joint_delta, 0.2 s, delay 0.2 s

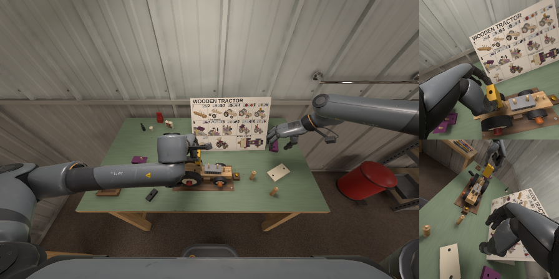R joints 78 87 -96 102 137 -46 -73, 519 -302 1016, 0 0 -100, 22 98 1, 44, tips 17 17 123, 26 77 125, 6 77 124, -15 77 121. L joints 42 58 -69 137 20 -81 103, 466 55 1036, 2 -22 -97, -98 -17 2, 20, tips 16 -22 123, 26 -71 125, 6 -45 63, -14 -43 56. Torso joints 777. Base. Head 0 50. Camera 127 -1 1527, 64 0 -77, 0 -100 0

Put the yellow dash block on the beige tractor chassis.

R495519491503488536546499t500500500i500500500m500500500r500499500 L504490495496499511486485t504481495i499519495m500500500r500500500 B500500500 E500500
